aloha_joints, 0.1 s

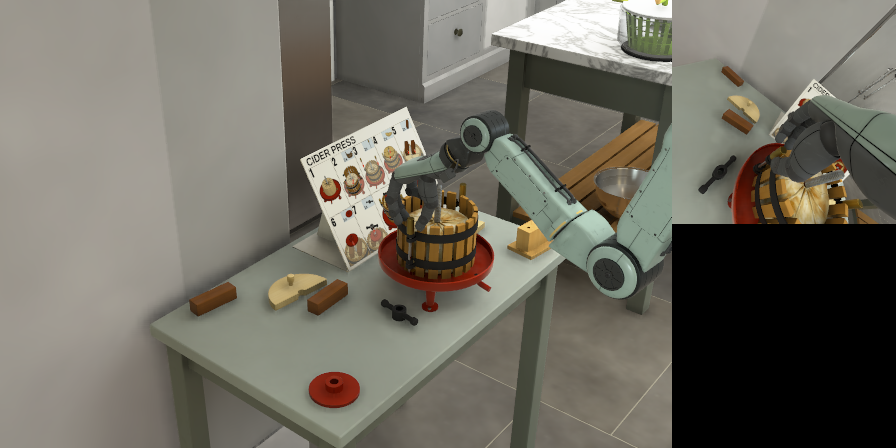R joints 9 12 109 6 -80 -7, 651 -45 200, 8 1 -100, 100 0 8, 24, tips 20 35 149, 31 78 150, 8 77 150, -13 48 79. Torso joints 670. Base. Camera -206 1254 1072, 55 -68 -49, -78 -62 -2
[0.155, 0.214, 1.902, 0.113, -1.399, -0.131, 0.21, 0.020, 0.035, 0.149, 0.031, 0.078, 0.150, 0.008, 0.077, 0.150, -0.013, 0.048, 0.079, 0.670, 0.000, 0.000, 0.000]

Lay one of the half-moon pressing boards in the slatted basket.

[0.154, 0.216, 1.908, 0.113, -1.406, -0.129, 0.21, 0.020, 0.035, 0.149, 0.031, 0.078, 0.150, 0.008, 0.078, 0.150, -0.013, 0.048, 0.080, 0.670, 0.000, 0.000, 0.000]
